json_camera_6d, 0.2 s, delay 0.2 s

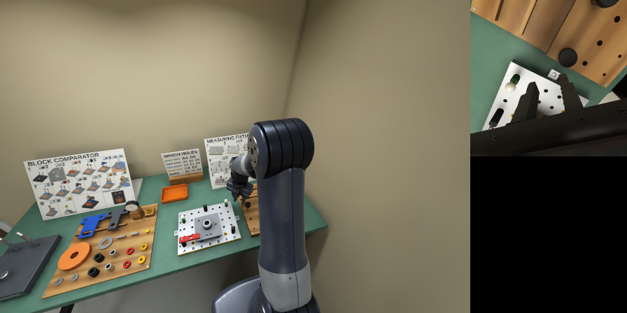R 20 210 747, 0 79 61, 87 30 -39, 32. Base. Camera 706, 0 -79 -61
{"arm": {"position": [0.020, 0.210, 0.747], "rotation": [0.486, -0.533, 0.693, 0.874, 0.296, -0.386], "gripper": 0.032}, "base": [0.000, 0.000, 0.000]}

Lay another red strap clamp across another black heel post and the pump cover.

{"arm": {"position": [0.100, 0.179, 0.800], "rotation": [0.193, -0.597, 0.779, 0.981, 0.112, -0.158], "gripper": 0.032}, "base": [0.000, 0.000, 0.000]}
